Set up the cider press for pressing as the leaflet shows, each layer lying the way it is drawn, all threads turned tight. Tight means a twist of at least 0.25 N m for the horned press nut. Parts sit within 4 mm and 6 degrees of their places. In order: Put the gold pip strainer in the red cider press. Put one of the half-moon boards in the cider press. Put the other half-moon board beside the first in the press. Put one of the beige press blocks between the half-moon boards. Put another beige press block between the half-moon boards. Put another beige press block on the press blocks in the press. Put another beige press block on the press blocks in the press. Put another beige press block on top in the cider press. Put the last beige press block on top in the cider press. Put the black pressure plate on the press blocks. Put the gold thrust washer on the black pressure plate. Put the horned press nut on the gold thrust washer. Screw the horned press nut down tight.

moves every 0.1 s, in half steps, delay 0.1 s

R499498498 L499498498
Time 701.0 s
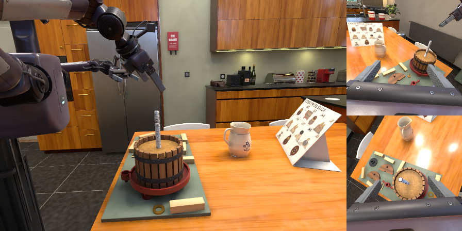C515 R484515410541578547553521418110e422478313 L441518519575531442439498421110e310499539

R499494498 L499494498
R497486499e500486500 L497484499e501486502
R496472497e502472499 L497472499e501470502
R496458497e500460500 L496460497e501460502
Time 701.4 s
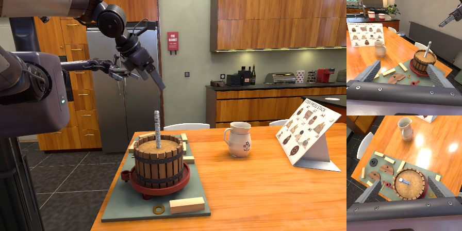C515 R484513411541578547553521418110e422477313 L441515520575531442439498421110e310498539

R498450496e499454503 L498450496e503462501
R499452498e499454503 L497450499e504464503
R499456498e501456502 L497456499e504462503
R497458499e501456502 L499458498e503458501
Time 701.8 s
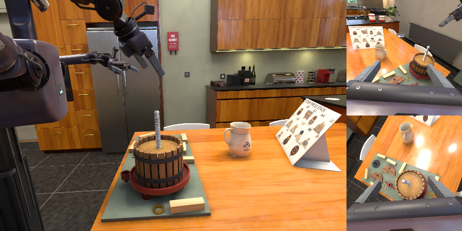C515 R484503410541578547553521418110e422467313 L441505519575531442439498421110e310489539

R497460499e500460500 L499460498e503458501
R498462496e500462500 L497462499e501464502
R498462496e500460500 L496460497e501464502
R497458499e501458502 L498458496e503460501
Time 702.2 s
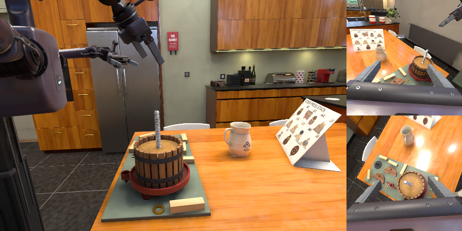C515 R484494410541578547553521418110e422459313 L441496520575531442439498421110e310480539

R497460499e501460502 L499460498e504462503
R499464498e502462499 L497464499e504464503
R499462498e502460499 L497462499e501460502
R498466496e502462499 L499464498e503458501
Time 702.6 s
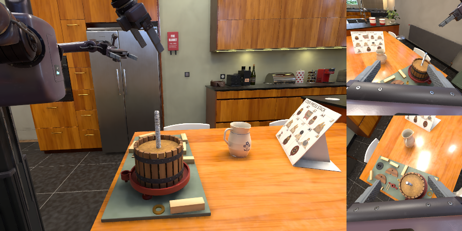C515 R484485410541578547553521418110e422450313 L441488519575531442439498421110e310472539

R496474497e504468498 L498474496e503462501
Re504484498 L498488496
hold
hold
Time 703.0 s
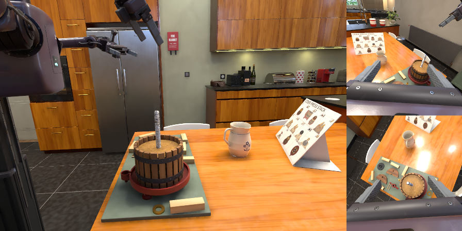C515 R484481410541578547553521418110e422444313 L441484519575532442439498421110e310464539

R499496498 L497496499
hold
hold
B500502495
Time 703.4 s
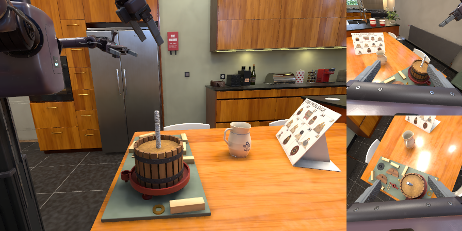C515 R484481410541578547553521418110e422444313 L441484520575531442439498421110e310465539

B500505485
B500508474
B500511463
B500514453
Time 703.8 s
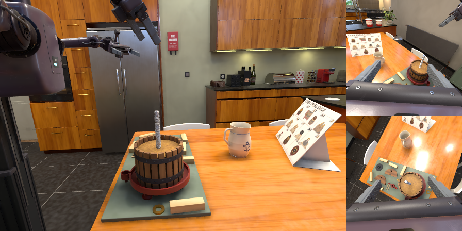C515 R483481405544578544548521415110e417444312 L445483517571532438435498424110e315464543

B499517445
B499520437
B500521431
B501522427
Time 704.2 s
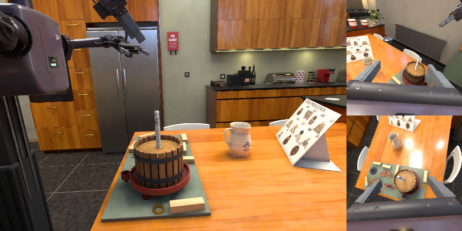C515 R475481391551578536532521408110e395444311 L458483508559532426422498437110e333464556

B501523424
B500524423
B500524424
B500523427
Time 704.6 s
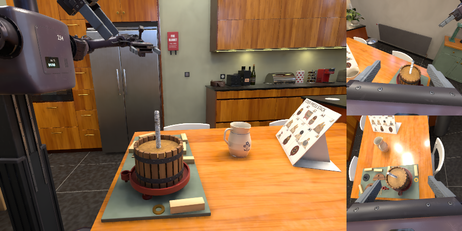C515 R462481375558578523510521403110e365444316 L473484492540532414410498457110e362465568

B500521430
B500519436
B500517443
B500515452
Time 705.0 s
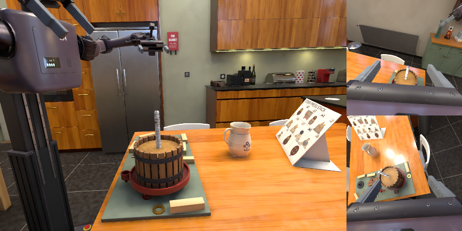C515 R447481364561578510489521403110e339444326 L482483476521531408403498477110e390465573

B500512462
B500509472
B500505483
hold
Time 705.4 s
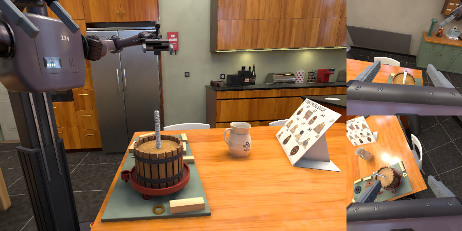C515 R439481360562578504479521405110e326444334 L485484468511531406401498487110e406465574

hold
hold
hold
hold
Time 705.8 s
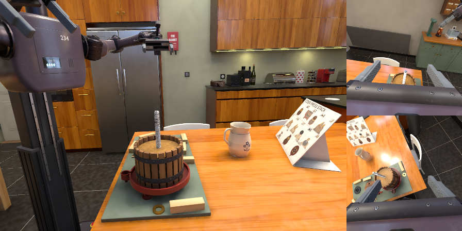C515 R438481359562578503478521405110e325444335 L485483467511532406401498488110e408464574

L498504501500500500460
L496524502504496500460
L495550498510494502460
L494578497514490502460
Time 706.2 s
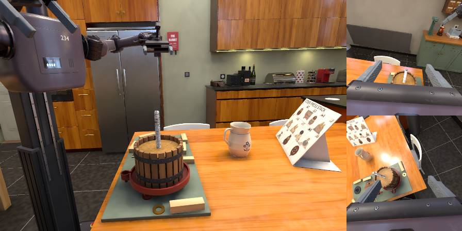C515 R438481360562578503478521405110e325444335 L485487467513534407401498486096e407464574

L495598498520488503460
L493606499521486505464
L493608499521486505500
L493606499521486505500
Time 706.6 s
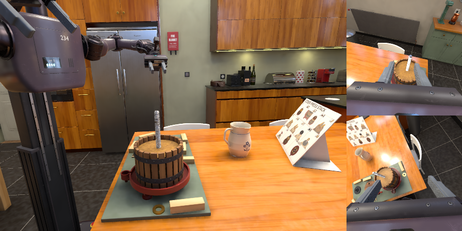C515 R438481359562578503478521405110e325444335 L484509466520547414403498477039e409462573

L494608501521486505500
L494608501521486505500
L492606502521486505500
L491606500520486508500
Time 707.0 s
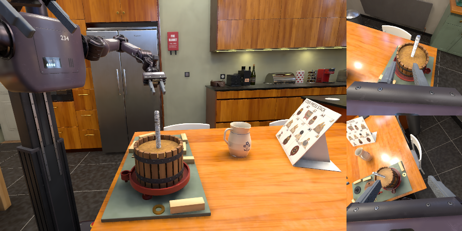C515 R438481359562578503478521405110e325444335 L484534466526560425406499466038e417463572

L493606499520486508500
L494606501520486508500
L492606502520486508500
L489606501519486510500
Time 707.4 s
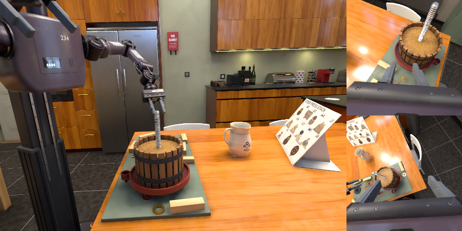C515 R438481359562578503478521405110e325444335 L483558466529572438410499457038e428471569

L491604500519486510500
L492604502518486509500
L492604502518486509500e542562464
L489602501519486510500e542560460
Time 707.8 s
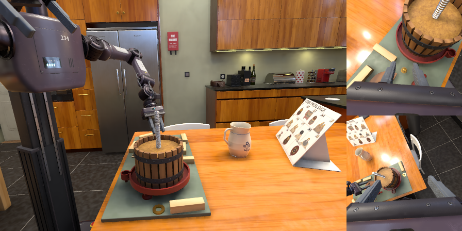C515 R438481359562578503478521405110e325444335 L481582466529582452415499447038e438485564

L491592500516488510500
L492572502511490508500
L492548502507494505500
L496522502505496502500
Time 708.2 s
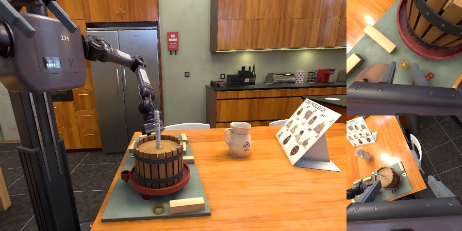C515 R438481359562578503478521405110e325444335 L480600466527589463420500440038e445496556

L496504502503498501500
L498498501
hold
L500500500
L501514497
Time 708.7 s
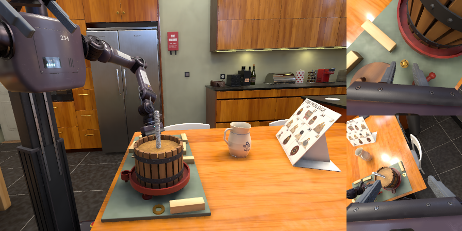C515 R438481359562578503478521405110e325444335 L479602467527590465420500439038e446498554

L501528493
L501532493
L502530495
L502526495
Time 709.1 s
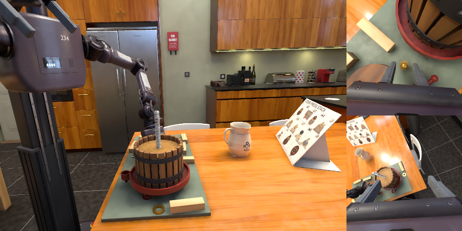C515 R438481359562578503478521405110e325444335 L480607465527590465420500439038e446502552

L498520496
L497510499
hold
hold
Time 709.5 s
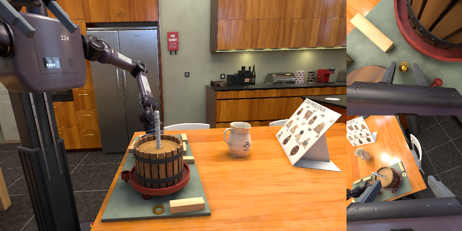C515 R438481359562578503478521405110e325444335 L480612464527590465420500439038e447505550

L498498501500500500462
hold
hold
hold
hold
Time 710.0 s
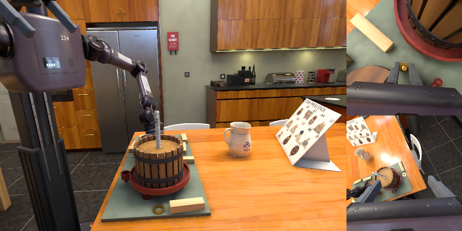C515 R438481359562578503478521405110e325444335 L480612464527590465420500439014e447505550

hold
L498494501
L498474501
L497450499
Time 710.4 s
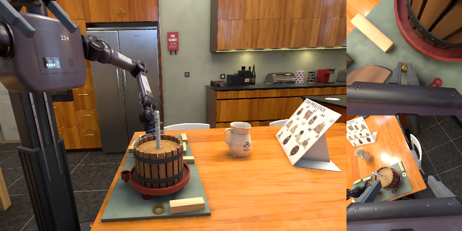C515 R438481359562578503478521405110e325444335 L480611464527590465420500439011e447504550

L486428489500502500500
L471418474
L447438455500504500500
L431466437500504500500
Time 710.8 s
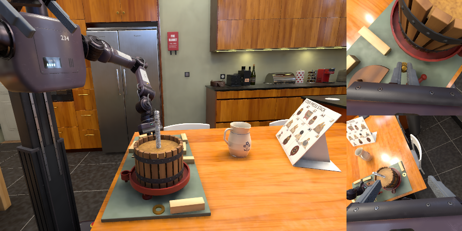C515 R438481360562578503478521405110e325444335 L476596460527590464420500440011e446499553

L426486428500504500500
L426498423500504500500e527544448
L433504418500506500500
L442504411
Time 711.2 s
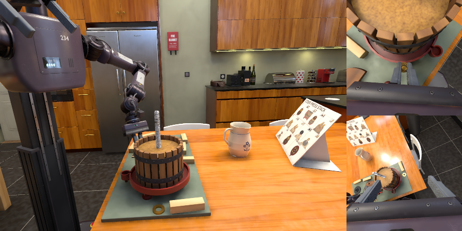C515 R438481359562578503478521405110e325444335 L460593444525590464418500443011e450505546

L453506409500504500500
L464506413500504500500
L476504431500504500500
L486502455
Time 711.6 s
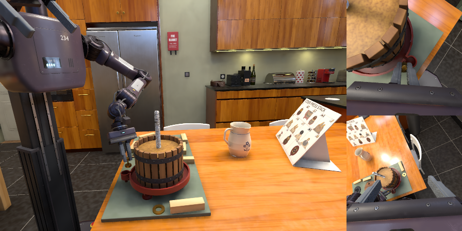C515 R438481359562578503478521405110e325444335 L450595425524590463416500446011e454518528

L493500479
hold
hold
hold
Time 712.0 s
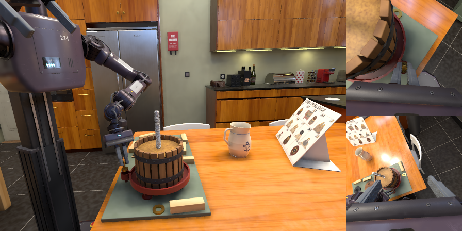C515 R438481359562578504478521405110e325444335 L449595420524590463416500446011e455521522

hold
hold
hold
L497498504
hold
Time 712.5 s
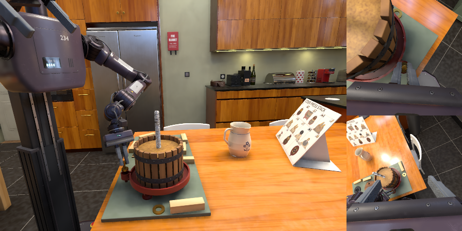C515 R438481359562578504478521405110e325444335 L449595420524590463416500446011e455521522

hold
L499500503
hold
L501504502
L501512502
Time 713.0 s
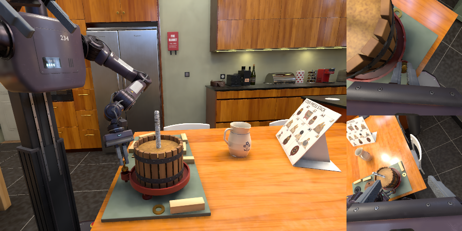C515 R438481359562578504478521405110e325444335 L449595420524590463416500446011e455521522

L501518502497500499500
L499518503
L499518503
L499520503
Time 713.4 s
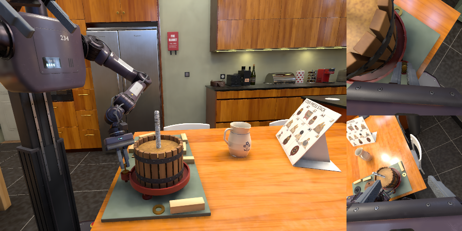C515 R438481359562578504478521405110e325444335 L449599420524589462416500446011e454521522

L499516503
L499508503
hold
hold
